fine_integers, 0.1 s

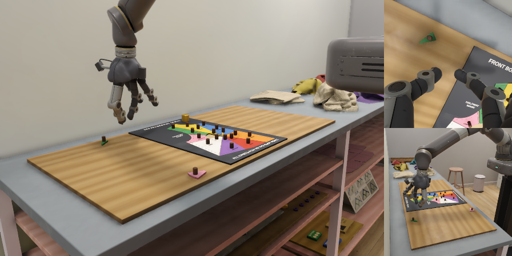R 752 246 97, 14 1 -99, 48 -88 6, 22, tips 0 -23 176, 30 125 157, 0 22 178, -30 124 157. Base. Camera -153 670 315, 77 -58 -26, -60 -80 -3
75157,24550,9683,30141,7751,2111,2151,0,-2322,17571,3034,12458,15697,0,2159,17845,-3034,12426,15730,0,0,0

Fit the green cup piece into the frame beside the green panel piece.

77585,29138,8568,30310,7628,2657,2215,0,-2390,17565,3034,12424,15691,0,2170,17840,-3034,12448,15710,-1,0,3
